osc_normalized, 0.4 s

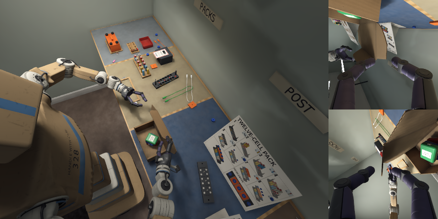R 461 -101 1085, 46 82 -34, -60 0 -80, 32, tips 0 -25 146, 0 24 147. L 463 206 1009, 52 -85 -13, 82 53 -20, 31, tips 0 24 146, 0 -23 146. Base. Camera 319 -335 1869, 24 44 -86, 90 -44 3

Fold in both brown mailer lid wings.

[-0.044, -0.235, 0.007, 0.113, 0.145, -0.035, 0.49, 0.000, 0.000, 0.000, 0.000, 0.000, 0.000, -0.001, -0.002, 0.001, 0.000, 0.000, 0.000, 0.49, 0.000, 0.000, 0.000, 0.000, 0.000, 0.000, 0.000, 0.000, 0.000]
